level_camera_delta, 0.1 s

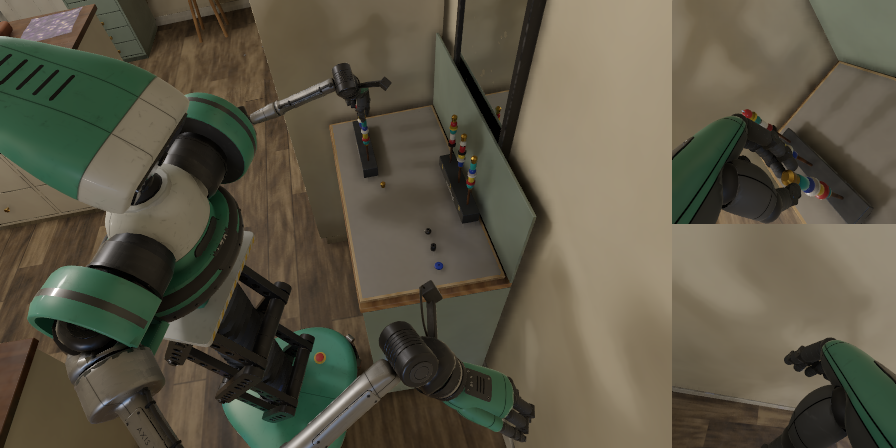R 118 707 182, 0 100 0, 97 0 -23, 96, tips 15 -12 123, 21 106 124, 4 106 125, -13 107 122, -28 104 102. L -37 821 1046, 0 100 0, -18 0 -98, 12, tips 16 -34 124, 24 -60 125, 6 -61 125, -10 -40 66, -21 -39 59. Base. Camera 1865, -11 78 61, 99 14 0

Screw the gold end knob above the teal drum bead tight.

R500500500 L499500499500550500488t501482494i499508497m499508496r500500497l501500497 B500500500
